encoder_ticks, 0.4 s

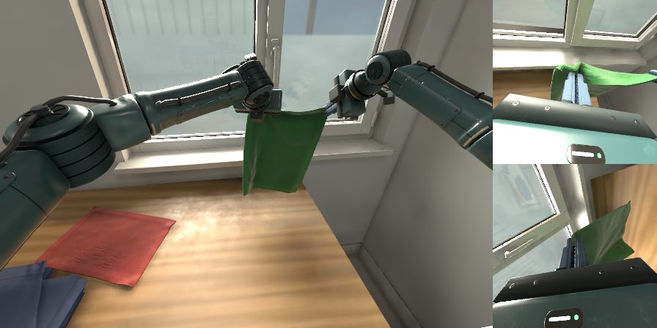R joints 92 33 -69 59 73 -61 -72, 738 -237 1173, 72 22 -65, -66 -3 -75, 3. L joints 100 3 -89 58 53 -59 -123, 712 -40 1177, 83 -14 -54, -16 -99 1, 3. Torso joints 419. Base. Head 0 32. Camera 119 0 1369, 85 0 -52, 0 -100 0
3096,2420,1265,2714,2878,1354,1225,3,3189,2077,1040,2702,2650,1375,648,3,419,0,0,2048,2049,2407

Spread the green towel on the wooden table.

3095,2421,1265,2715,2878,1354,1225,5,3190,2080,1039,2708,2648,1373,651,0,419,0,0,2048,1970,2425
